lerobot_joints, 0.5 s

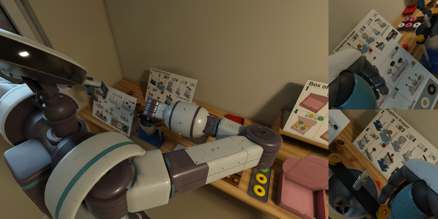R joints 89 35 -98 135 37 -77 79, 461 53 1022, 0 0 -100, 88 47 0, 32, tips 22 32 153, 30 83 155, 6 84 154. L joints 54 121 -67 140 92 -25 -3, 342 450 1099, -1 0 -100, -91 42 0, 28, tips 21 -34 153, 30 -82 155, 5 -82 155. Torso joints 555. Base. Camera -7 -418 1775, 53 47 -70, 63 -78 -4
{"right_j1.pos": 89.3, "right_j2.pos": 35.4, "right_j3.pos": -98.4, "right_j4.pos": 135.2, "right_j5.pos": 36.9, "right_j6.pos": -77.0, "right_j7.pos": 78.8, "right_grip.pos": 27, "right_thumb_x.pos": 21.5, "right_thumb_y.pos": 31.5, "right_thumb_z.pos": 153.4, "right_index_x.pos": 29.9, "right_index_y.pos": 83.1, "right_index_z.pos": 154.6, "right_middle_x.pos": 5.7, "right_middle_y.pos": 84.2, "right_middle_z.pos": 154.4, "left_j1.pos": 53.7, "left_j2.pos": 120.7, "left_j3.pos": -66.9, "left_j4.pos": 139.9, "left_j5.pos": 92.2, "left_j6.pos": -24.8, "left_j7.pos": -2.6, "left_grip.pos": 24, "left_thumb_x.pos": 21.2, "left_thumb_y.pos": -33.6, "left_thumb_z.pos": 153.2, "left_index_x.pos": 29.9, "left_index_y.pos": -82.2, "left_index_z.pos": 154.6, "left_middle_x.pos": 5.4, "left_middle_y.pos": -82.2, "left_middle_z.pos": 154.5, "t1.pos": 554.5, "forward.pos": 0.0, "left.pos": 0.0, "turn_left.pos": 0.0}

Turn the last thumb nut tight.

{"right_j1.pos": 89.3, "right_j2.pos": 35.5, "right_j3.pos": -98.4, "right_j4.pos": 135.3, "right_j5.pos": 36.8, "right_j6.pos": -76.9, "right_j7.pos": 78.8, "right_grip.pos": 18, "right_thumb_x.pos": 21.5, "right_thumb_y.pos": 37.5, "right_thumb_z.pos": 153.4, "right_index_x.pos": 29.9, "right_index_y.pos": 79.1, "right_index_z.pos": 154.7, "right_middle_x.pos": 5.7, "right_middle_y.pos": 78.9, "right_middle_z.pos": 154.4, "left_j1.pos": 53.7, "left_j2.pos": 120.7, "left_j3.pos": -66.9, "left_j4.pos": 140.0, "left_j5.pos": 92.0, "left_j6.pos": -24.8, "left_j7.pos": -2.3, "left_grip.pos": 24, "left_thumb_x.pos": 21.3, "left_thumb_y.pos": -34.2, "left_thumb_z.pos": 153.3, "left_index_x.pos": 29.7, "left_index_y.pos": -82.4, "left_index_z.pos": 154.7, "left_middle_x.pos": 5.8, "left_middle_y.pos": -82.4, "left_middle_z.pos": 154.2, "t1.pos": 554.5, "forward.pos": 0.0, "left.pos": -0.4, "turn_left.pos": 0.0}
